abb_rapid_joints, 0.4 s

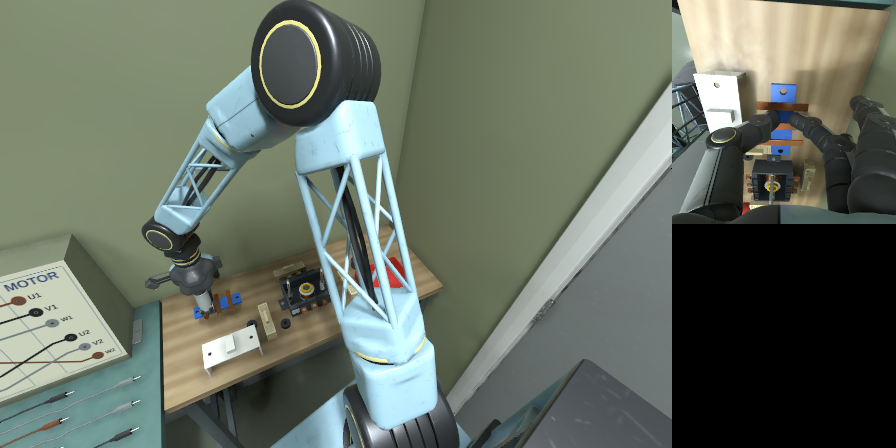R joints 17 27 41 120 -27 41 53, 579 166 965, 1 1 -100, 98 -19 1, 10, tips 0 -17 176, 30 95 176, 0 16 179, -30 94 176. Torso joints 489. Camera 8 153 1648, 61 -44 -66, -59 -81 0
MoveAbsJ [16.6,26.8,41.2,120.4,-26.7,41.1,52.7], vmax, fine, tool0;
g_MoveTo 10.1;
Set_thumb [0.0,-17.0,176.0];
Set_index [30.3,94.7,176.3];
Set_middle [0.0,16.4,178.6];
Set_ring [-30.3,94.4,176.0];
Set_torso [488.8];

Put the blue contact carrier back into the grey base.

MoveAbsJ [27.1,16.7,37.4,125.9,-15.0,41.4,31.2], vmax, fine, tool0;
g_MoveTo 0.0;
Set_thumb [0.0,19.8,153.1];
Set_index [30.3,94.3,176.5];
Set_middle [0.0,-38.6,137.6];
Set_ring [-30.3,94.0,176.2];
